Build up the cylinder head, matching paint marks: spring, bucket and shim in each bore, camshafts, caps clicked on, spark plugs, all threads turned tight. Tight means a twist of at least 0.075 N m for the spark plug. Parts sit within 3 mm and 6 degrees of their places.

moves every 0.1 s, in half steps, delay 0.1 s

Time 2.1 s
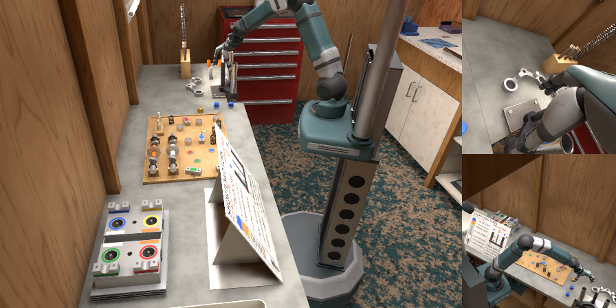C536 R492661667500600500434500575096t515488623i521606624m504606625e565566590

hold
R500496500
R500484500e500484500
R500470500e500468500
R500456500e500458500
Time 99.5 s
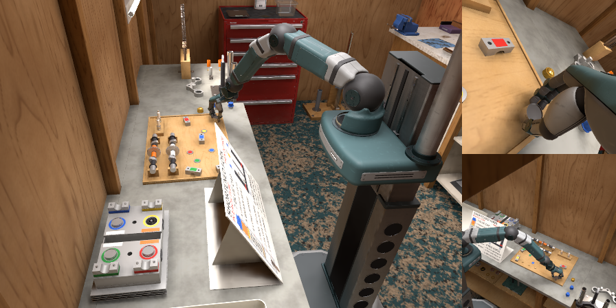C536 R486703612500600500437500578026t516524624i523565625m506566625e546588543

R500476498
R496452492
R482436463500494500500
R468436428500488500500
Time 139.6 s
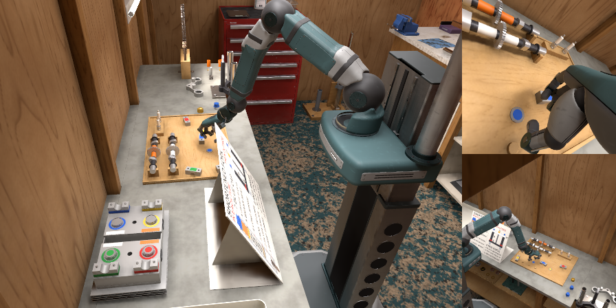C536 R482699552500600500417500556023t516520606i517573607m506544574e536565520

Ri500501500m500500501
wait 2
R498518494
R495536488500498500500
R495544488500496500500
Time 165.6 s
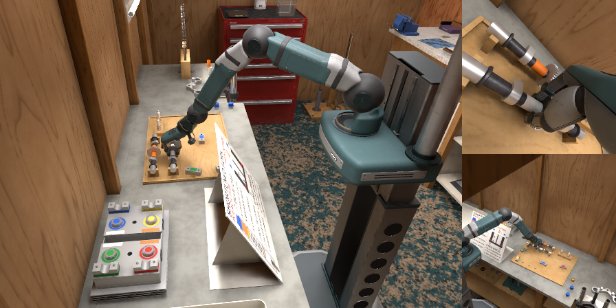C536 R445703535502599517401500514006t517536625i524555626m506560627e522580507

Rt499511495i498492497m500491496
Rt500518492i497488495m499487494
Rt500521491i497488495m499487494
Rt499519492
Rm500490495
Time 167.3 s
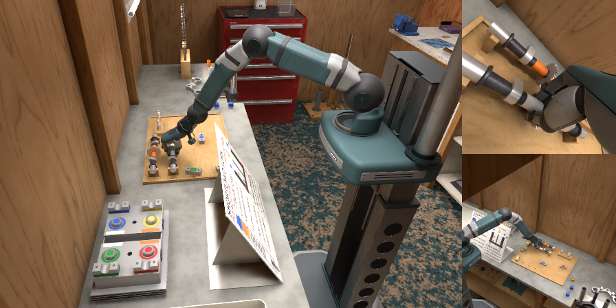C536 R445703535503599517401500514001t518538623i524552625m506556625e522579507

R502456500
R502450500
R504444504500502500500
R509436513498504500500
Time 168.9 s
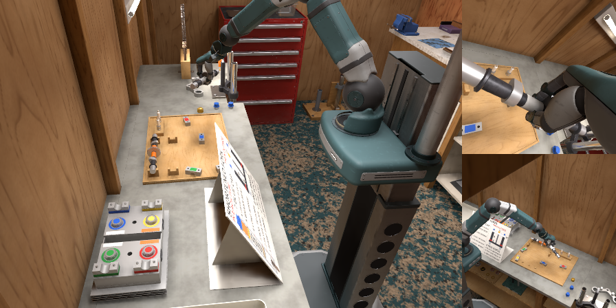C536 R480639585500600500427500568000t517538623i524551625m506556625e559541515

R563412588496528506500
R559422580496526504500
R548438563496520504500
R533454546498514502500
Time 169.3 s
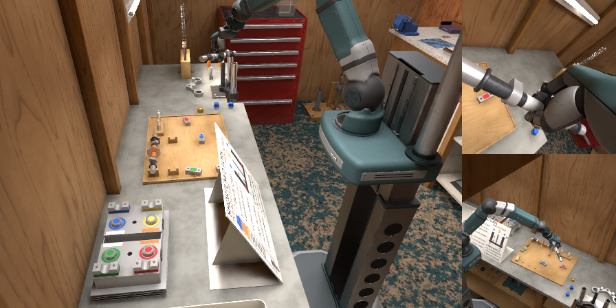C536 R491623601496600497441500581000t517538623i524551625m506556625e566538518

R519474523500506502500
hold
hold
R502496502500500500500
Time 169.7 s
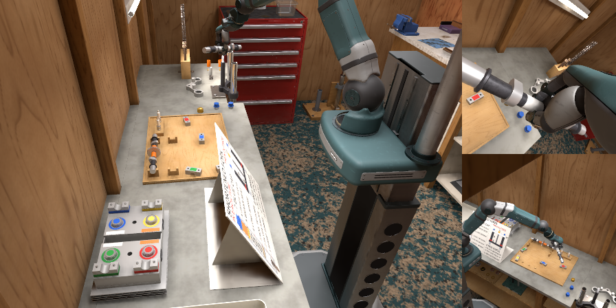C536 R493621603495600497444500583000t517538623i524551625m506556625e567538518

R502496502
B499500501
B492500508
B479500521
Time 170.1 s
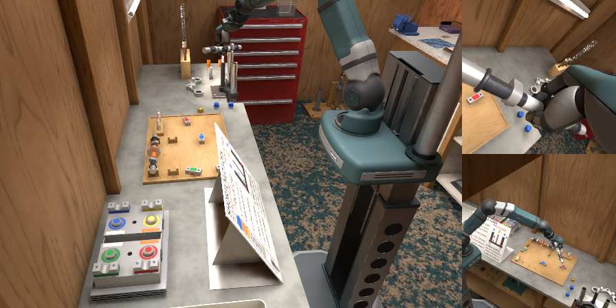C536 R493621603496600497443500582000t517538623i524551625m506556625e567538518

R506492498 B464499537
B452498549
R506492497 B444497556
R502496498 B441497558
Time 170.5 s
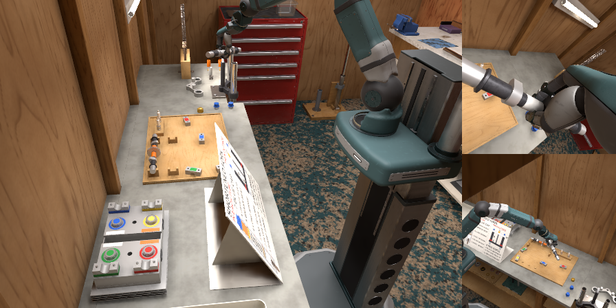C536 R497621588496600496433500574000t517538623i524551625m506556625e581538514

R500496500 B442497556
B448498551
B459498541
R500496500 B473499528
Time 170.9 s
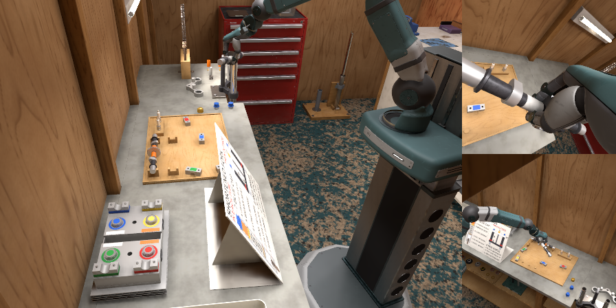C536 R504620573496600495422500563000t517538623i524551625m506556625e598538513

B488500512
R499498504 B498500505
B501500511
R500496500 B501500523
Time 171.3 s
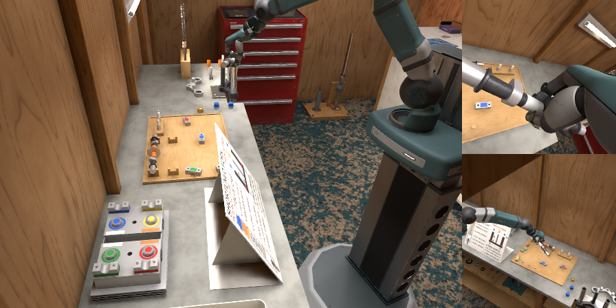C536 R503621570497600495420500560000t517538623i524551625m506556625e600538512

R503492497 B500500533
B500500542
R501494498 B500500550
B500500557
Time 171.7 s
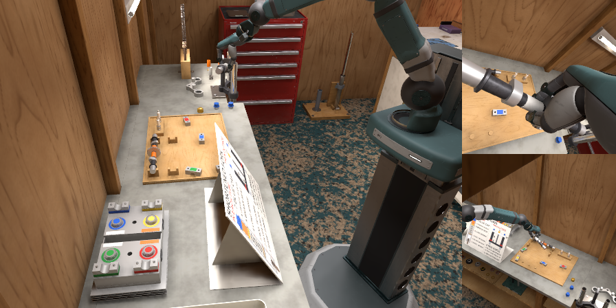C536 R495621550497600495414500550000t517538623i524551625m506556625e598538505

B500500563
R503494499 B500500569
B500500574
B500500578
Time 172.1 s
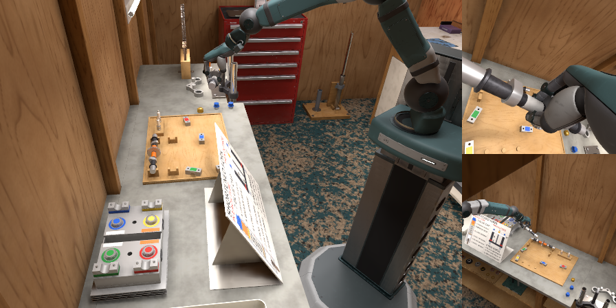C536 R486621516498600494405500532000t517538623i524551625m506556625e596538493

B500500581
B500500583
R501494499 B500500582
B500500581
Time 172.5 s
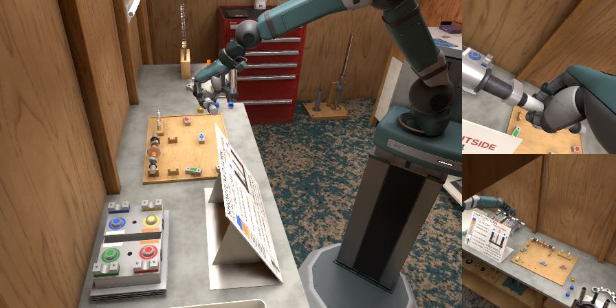C536 R485621474500600494400500508000t517538623i524551625m506556625e598538479

B500500579
B500500576
B500500572
B500500566
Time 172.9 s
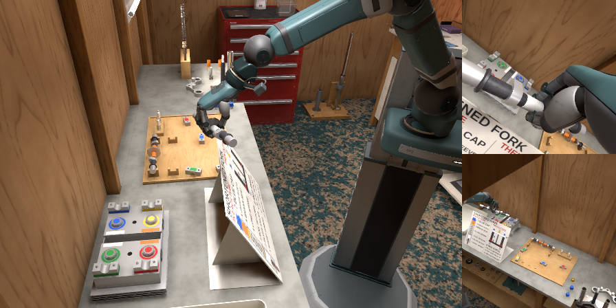C536 R493621436501600494401500485000t517538623i524551625m506556625e602538465

R502496504 B500500559
B500500552
B500500545
R501494502t498517494m500491496 B500500536
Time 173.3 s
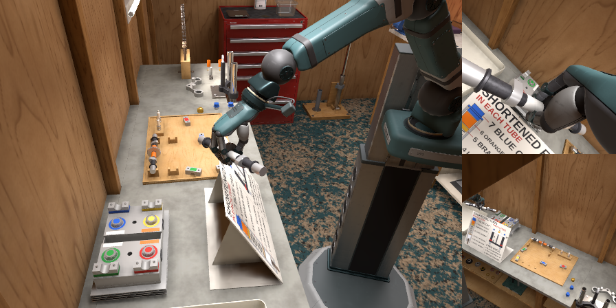C536 R504621411502600495405500470000t517538623i524551625m506556625e607538457

B500500526
R498494502 B500500516
R499494504 B500500507
B505500497
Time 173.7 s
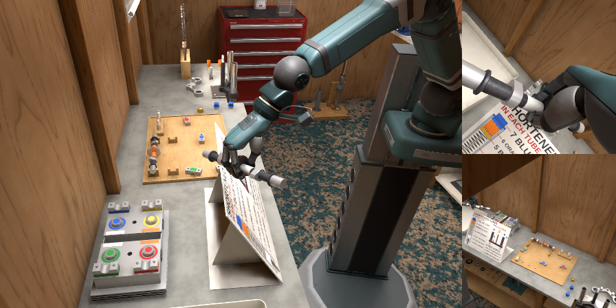C536 R509621403502600495407500464001t517538624i524551625m507556626e609538454

B514500487
B526499477
R499498496 B537499467
B546498460
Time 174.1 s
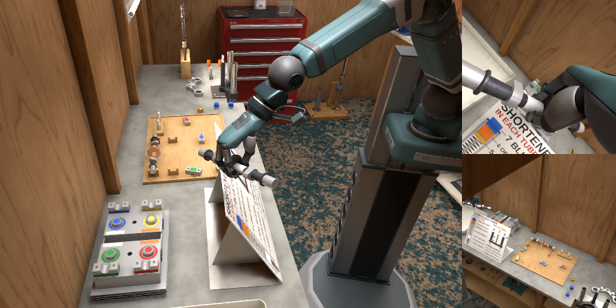C536 R502621403502600495404500470001t517538624i524551625m507556626e605538448

R498496500 B554497453
B560497448
R498496501 B564497445
B567496442
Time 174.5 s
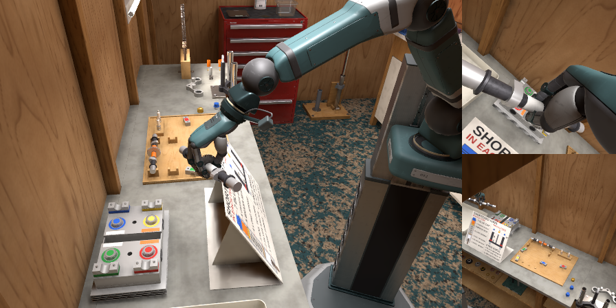C536 R485621403501600495401500485001t517538624i524551625m507556626e593538432

B568496440
R500494504 B566496443
B563497446
R502494503 B558497450
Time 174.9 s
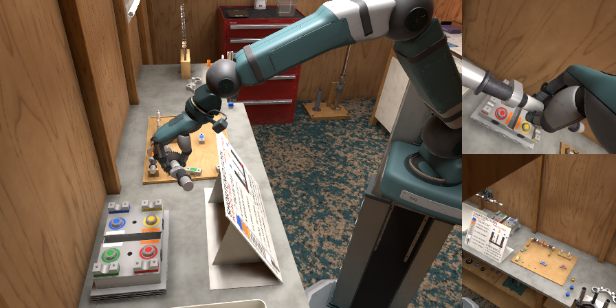C536 R466621407500600495400500503001t517538624i524551625m507556626e578538416

B550497456
Rm499490494 B542498463
B532499474
R504494502 B522499482
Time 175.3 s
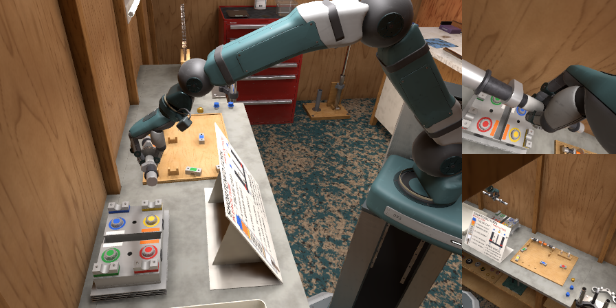C536 R453621411500600495401500514001t517538624i524551625m507556625e566538407

R504494499 B511499490
hold
hold
hold
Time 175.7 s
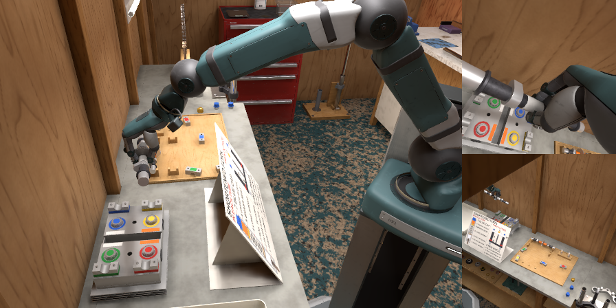C536 R452621410499600494401500515001t516538624i524551625m507556625e564538406

R500494500
hold
hold
hold
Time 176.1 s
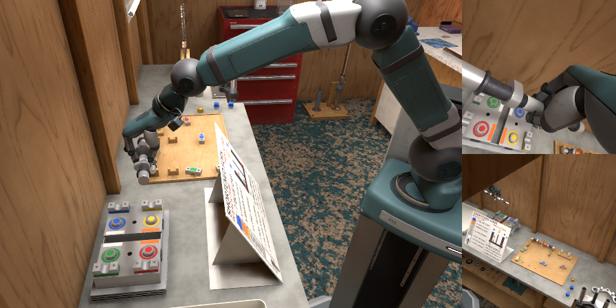C536 R452621411499600494401500516001t516538624i524551625m507556625e564538406

Rt500517493m499490495
hold
hold
E491499
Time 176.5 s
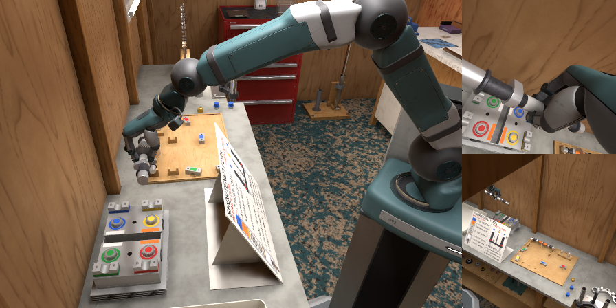C536 R452621411499600494401500516001t517538624i524551625m506556625e564538406

E469497
E438493
E405490
E377487
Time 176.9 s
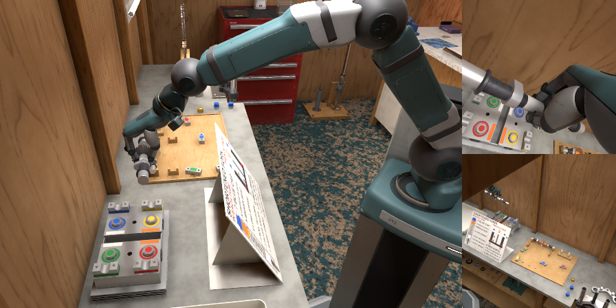C536 R452621411499600494401500516001t517538624i524551625m506556625e564538406

E357485
E346484
E345484
E355485
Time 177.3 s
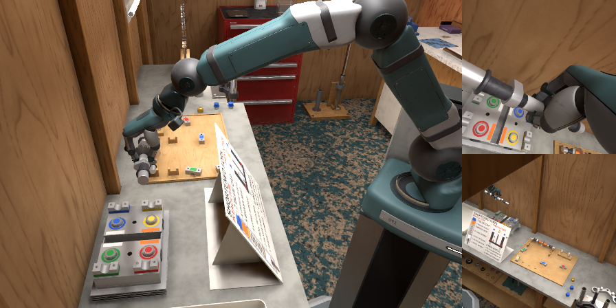C536 R452621411499600494401500516001t517538624i524551625m506556625e564538406

R502494500 E375486
E404489
E439493
hold
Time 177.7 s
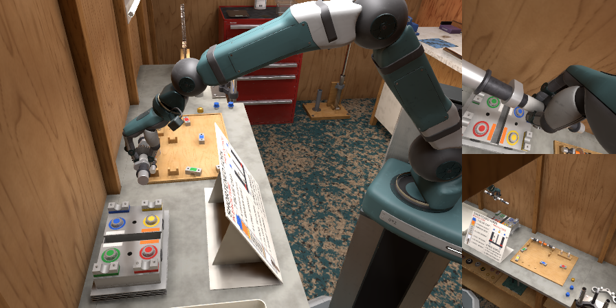C536 R452621411499600494401500516001t517538624i524551625m506556625e564538406

hold
hold
hold
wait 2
R489516501
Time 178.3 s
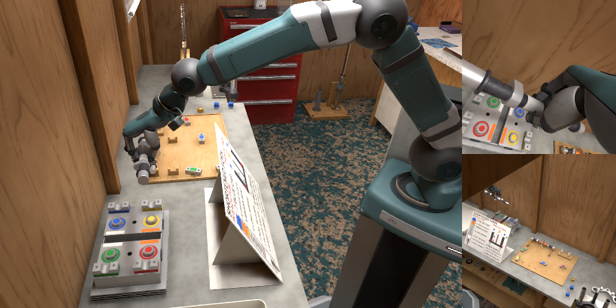C536 R452621411499600494401500516001t517538624i524551625m506556625e564538406

R476540501
R463562503498502501500
R457570504
R454574503498502501500
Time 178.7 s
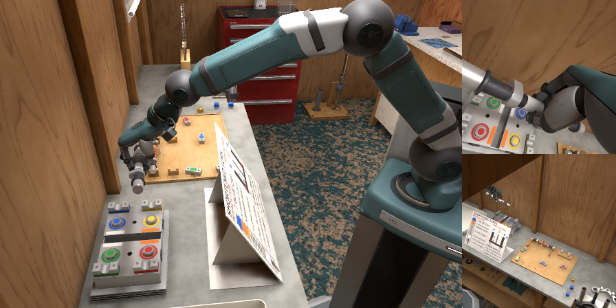C536 R446631411499600494401500517001t517538624i524551625m506556625e555546407

R456574502
R456574502499502503500
R454574503499502503500
R455574505498502501500
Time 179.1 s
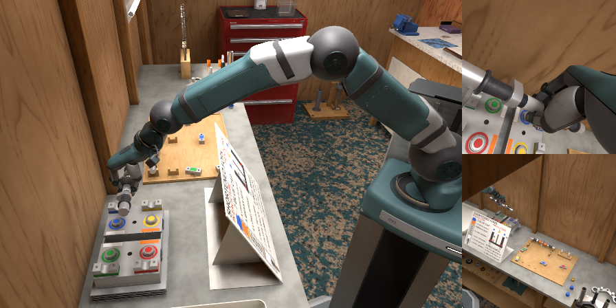C536 R436648411499600493402500518001t517538624i524551625m506556625e544560407

R456574502498502501500
R456574502499502503500
R457570504499502503500
R463560503499502503500
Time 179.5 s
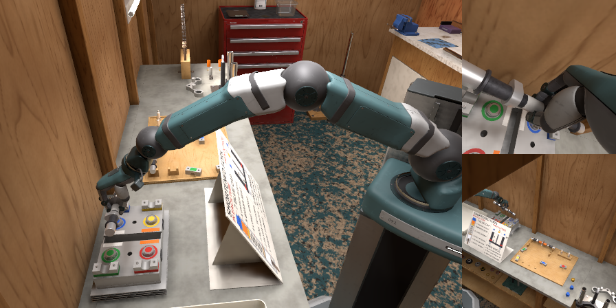C536 R426665412499600491402501519001t517538624i524551625m506556625e535578408

R472544503
R486520503
R496502502
hold
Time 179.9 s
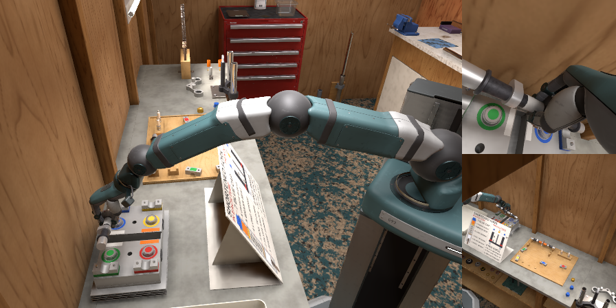C536 R421674412498600491402500520001t517538624i524551625m506556625e532587408

hold
hold
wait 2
Rt501518493
hold
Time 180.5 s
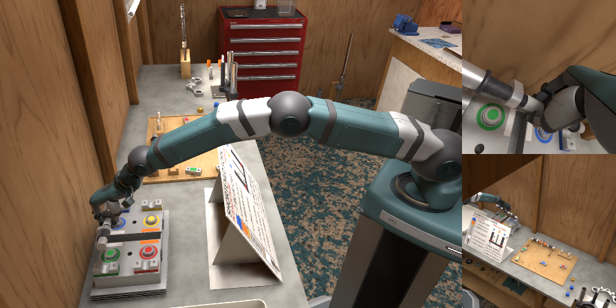C536 R421674412498600491402500520001t517538624i524551625m506556625e532587408

hold
R503500501496506502500
R503504501494510501500
R504508503494508501500
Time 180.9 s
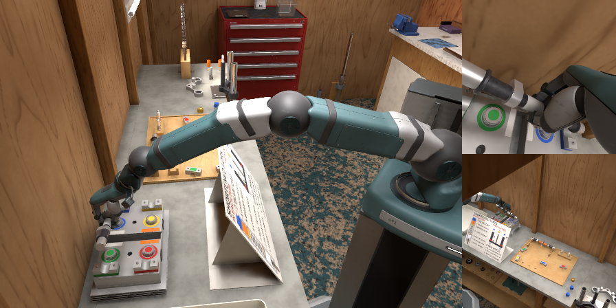C536 R421675412497599488403500523001t517538624i524551625m506556625e532587408

R502510504496506502500
R501514502498504501500
R503516501
R503516501
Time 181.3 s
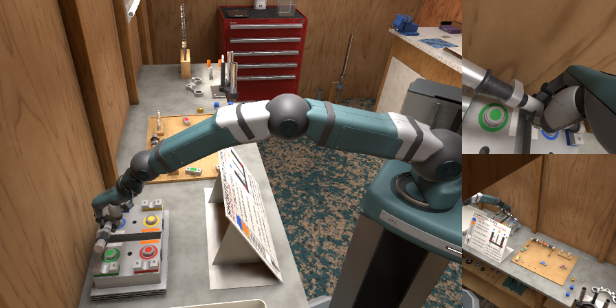C536 R421679412496599486404500526000t517538624i524551625m506556625e531589409

R501514502
R501516502
R502518499m500492496
R502518499
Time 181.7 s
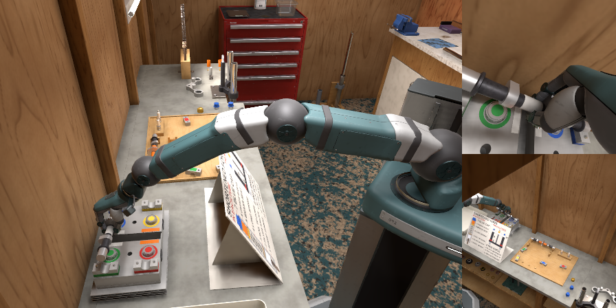C536 R421683412496599487403500526000t517538624i524551625m506555625e531592409

R501518497498502501500
R502520495
R503524492t500513495i497493497m500494498
R503520492t500504499i498497499m500498500
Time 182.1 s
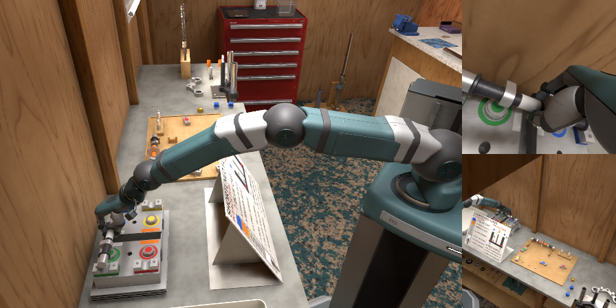C536 R421687413495599488403498525000t517539623i526552625m506556624e530595409

R502514490t500498500i499500500m500501500
R501510493494506496500t500496500i499502500m501502500
Rt500494500i499504500m501504500
Rt499481500i498519499m501515499
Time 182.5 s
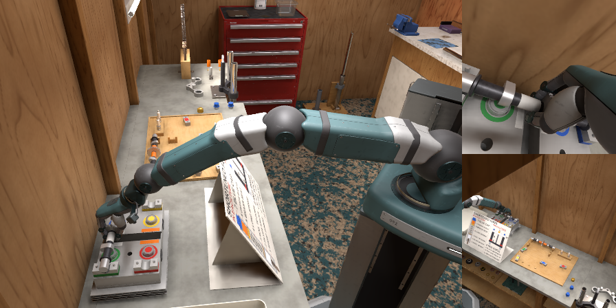C536 R422688413496599489403498524007t517535623i527555626m505559625e530596409

Rt498481500i496527498m502524499
Rt498486501i495527498m502523499
Ri495518497m501511500
R503500489i499503500m500503501
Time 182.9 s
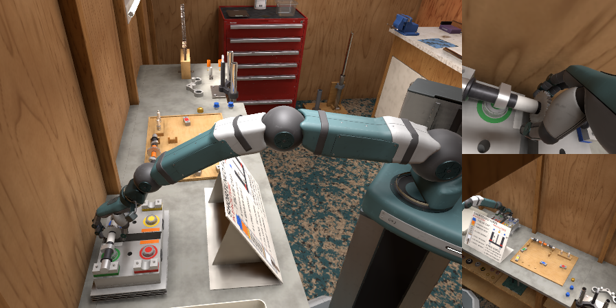C536 R421688414496599487404500527052t515517624i522584623m507583624e530596409

R501502488t500499500i501495502m500498501
R500502491i502492502m500497501
R500500496m500497501
R494492496m500497501
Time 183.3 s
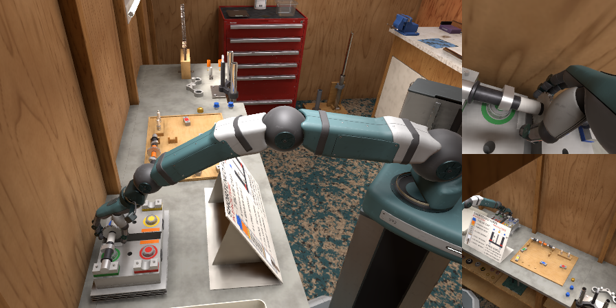C536 R421688412496599486404500527049t515516624i524579625m507581625e530596409

R488482499m500497501
R491464505
R498450510m500499500
R501446511
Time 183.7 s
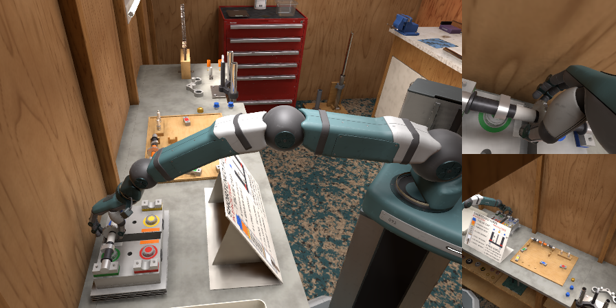C536 R420681413496599486404500527047t515516624i524578625m507578626e531593409

R502452508
R500472504
hold
R500498500
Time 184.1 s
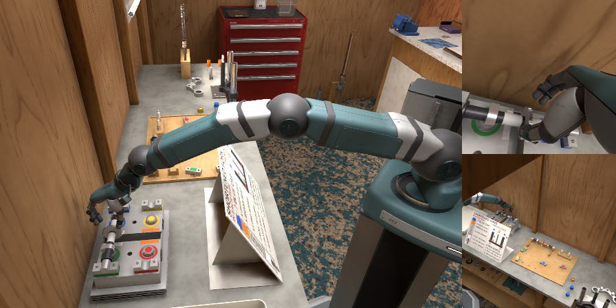C536 R420675414496599487404500527047t515516624i524578625m507578626e532589409

hold
R504498498t500505500i500495501m500494500
R515492486500498500500
R530482471502494499500i500495500
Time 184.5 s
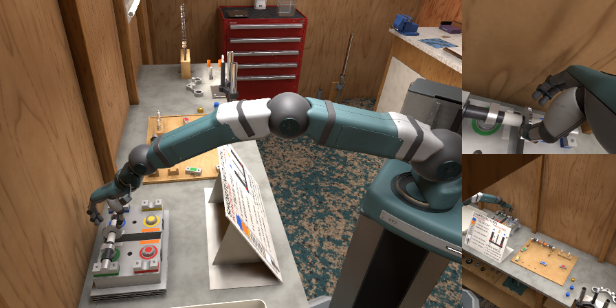C536 R421674413496599487404500526040t515519624i524575626m507574626e532586409

R552470453504488500500i500498499m500498499
R569464438504484500500t500508499i499495499m499495499
R583462424506482499500t500502500i500498500m500498500
R590466416505478497500t500507499i499496500m500496499
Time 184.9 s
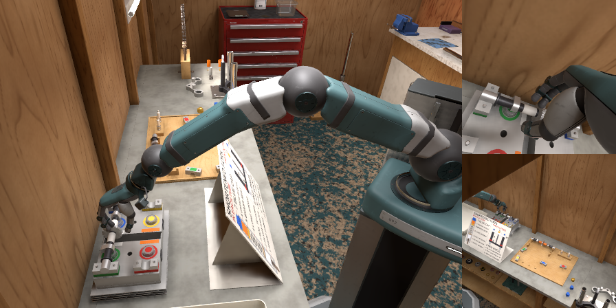C536 R435667401497599490401499516030t515524624i524570625m506569625e539567403

R594472412507476496500t500498500i500501500m500502500
R597480408506476499500
R597486408506474499500
R597488408508474498500
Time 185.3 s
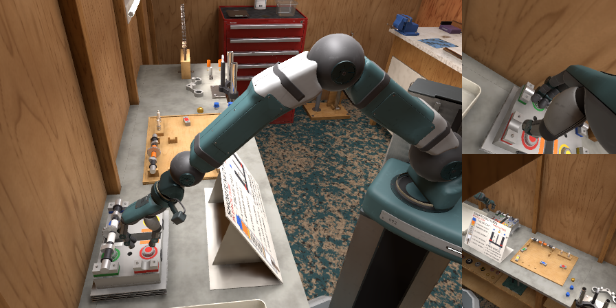C536 R455663383498600494400498498032t515523624i524571625m506571625e550552396

R599490407508472498500
R598490410506472499500
R592490415506472499500
R580490423506474499500
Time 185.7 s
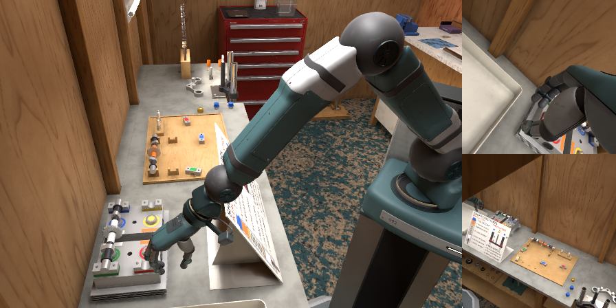C536 R475660365499600499403499478033t515523624i524571625m506571625e560542389

R563492439504480498500
R545494457504486498500
R523496475502492499500
hold
